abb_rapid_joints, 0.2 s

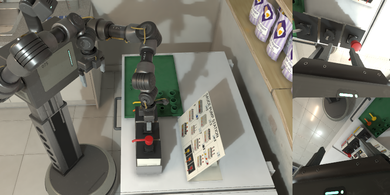R joints 136 -4 -87 112 -68 41 -145, 312 47 543, 0 0 -100, 0 100 0, 110. L joints 105 12 -116 87 -68 15 23, 567 121 308, 1 1 -100, 62 -78 0, 55. Torso joints 936. Base. Camera 1050 -587 1434, -39 55 -74, 82 58 0
T_ROB_R: MoveAbsJ [136.1,-3.8,-87.2,111.9,-67.9,41.5,-144.7], vmax, fine, tool0;
T_ROB_R: g_MoveTo 110.0;
T_ROB_L: MoveAbsJ [104.9,11.6,-115.7,86.7,-68.3,15.2,23.2], vmax, fine, tool0;
T_ROB_L: g_MoveTo 55.2;
Set_torso [936.3];
Set_base [0.0,0.0,0.0];

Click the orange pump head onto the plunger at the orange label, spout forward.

T_ROB_R: MoveAbsJ [136.2,-3.6,-87.2,111.9,-67.9,41.5,-144.8], vmax, fine, tool0;
T_ROB_L: MoveAbsJ [105.1,19.7,-115.3,98.7,-68.2,10.8,26.4], vmax, fine, tool0;
